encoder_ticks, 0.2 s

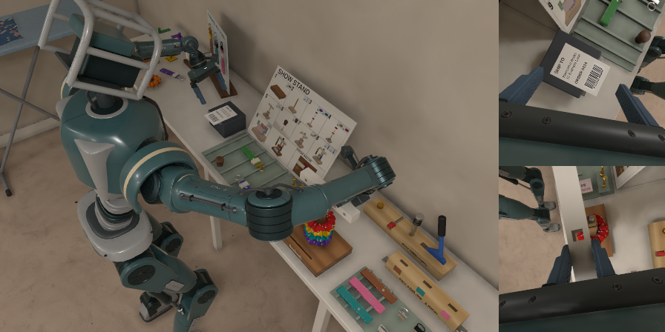R joints -34 116 19 81 -37 79 -96, 436 -422 1067, -1 47 -88, 100 1 -1, 30. L joints 60 63 -63 87 -77 72 -59, 503 307 944, 13 -49 -86, -97 -25 0, 110. Torso joints 429. Base. Camera -156 -864 1932, 40 56 -72, 81 -58 -1
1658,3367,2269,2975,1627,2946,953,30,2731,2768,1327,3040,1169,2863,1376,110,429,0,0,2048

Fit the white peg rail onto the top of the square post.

1609,3408,2298,2969,1658,2915,962,0,2731,2768,1327,3041,1169,2863,1377,110,429,0,0,2048
